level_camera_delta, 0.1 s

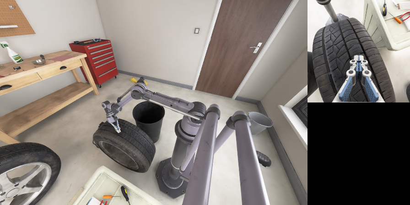R -292 722 498, 29 89 -36, -73 -4 -68, 0. Camera 1396, 0 64 76, 100 0 0

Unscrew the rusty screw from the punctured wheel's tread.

R500499500500504500515
